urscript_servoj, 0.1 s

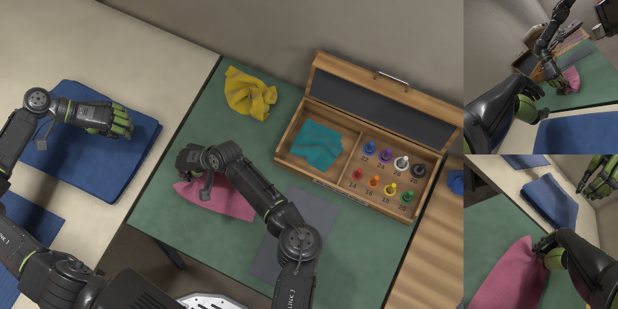R joints 73 -9 -95 54 101 -49 -43, 450 205 876, 1 -2 -100, -12 99 -2, 0, tips 18 51 120, 30 55 126, 4 51 125, -13 48 122, -28 50 109. L joints 21 74 -23 78 140 -75 -87, 433 396 993, 16 -44 -89, -31 83 -46, 27, tips 15 -26 124, 21 -68 125, 4 -68 125, -12 -68 122, -28 -69 109. Torso joints 472. Base. Camera 84 -174 2371, 29 19 -94, 45 -89 -4
servoj([1.2744, -0.1611, -1.6606, 0.9438, 1.7677, -0.8536, -0.7473]) # right
rq_move(255) # right
set_thumb([0.018, 0.051, 0.120]) # right
set_index([0.030, 0.055, 0.126]) # right
set_middle([0.004, 0.051, 0.125]) # right
set_ring([-0.013, 0.048, 0.122]) # right
set_little([-0.028, 0.050, 0.109]) # right
servoj([0.3665, 1.2873, -0.4009, 1.3562, 2.4465, -1.3021, -1.5256]) # left
rq_move(184) # left
set_thumb([0.015, -0.026, 0.124]) # left
set_index([0.021, -0.068, 0.125]) # left
set_middle([0.004, -0.068, 0.125]) # left
set_ring([-0.012, -0.068, 0.122]) # left
set_little([-0.028, -0.069, 0.109]) # left
set_torso([0.472])
set_base([0.000, 0.000, 0.0000])

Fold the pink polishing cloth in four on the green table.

servoj([1.2739, -0.1624, -1.6605, 0.9427, 1.7678, -0.8533, -0.7479]) # right
set_thumb([0.020, 0.073, 0.107]) # right
set_index([0.019, 0.037, 0.116]) # right
set_middle([0.005, 0.044, 0.121]) # right
set_index([0.021, -0.068, 0.126]) # left
set_middle([0.004, -0.067, 0.125]) # left
